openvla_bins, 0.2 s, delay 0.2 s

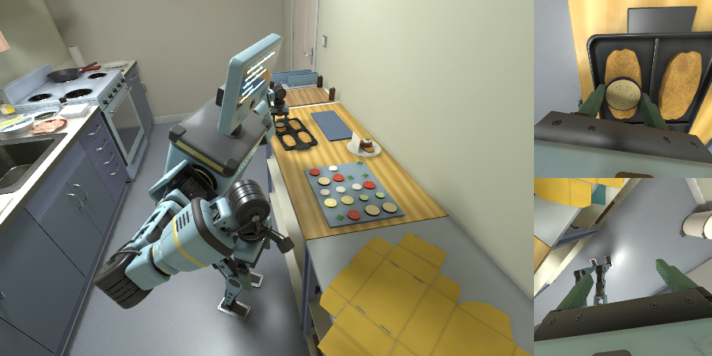R -24 211 649, 6 78 62, -36 60 -72, 110. L 83 -338 1684, 6 78 62, 100 -5 -3, 60. Base. Camera 823, -6 -78 -62

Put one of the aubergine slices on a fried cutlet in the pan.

128 128 128 128 128 128 255 128 128 128 128 128 128 173 128 128 128
